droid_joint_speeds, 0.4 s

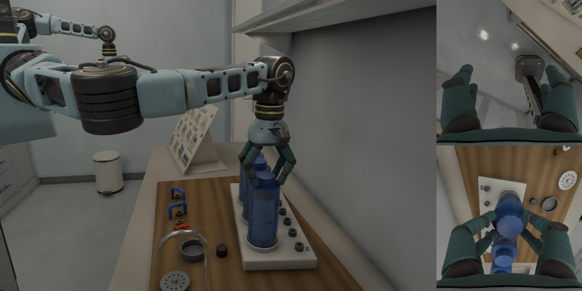R joints 29 86 -23 80 86 -95 -157, 405 -582 210, 0 0 -100, -85 52 0, 39, tips 18 -28 131, 19 28 131, -19 28 131, -19 -27 131. L joints -23 130 27 103 -55 81 -63, 448 318 325, 0 0 -100, 0 -100 0, 112, tips 19 66 131, 19 -66 131, -19 -66 131, -19 66 131. Torso joints 750. Base. Camera -50 -930 470, 63 71 -32, 74 -67 0

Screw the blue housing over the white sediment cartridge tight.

[-0.02, 0.02, 0.00, 0.01, 0.01, 0.02, 0.37, 0.76, 0.000, 0.010, 0.001, 0.000, -0.019, 0.000, 0.000, -0.011, 0.001, 0.000, 0.024, 0.000, 0.00, 0.00, 0.00, 0.00, 0.00, 0.00, 0.00, 0.00, 0.000, 0.000, 0.000, 0.000, 0.000, 0.000, 0.000, 0.000, 0.000, 0.000, 0.000, 0.000, 0.000, 0.000, 0.000, 0.000]
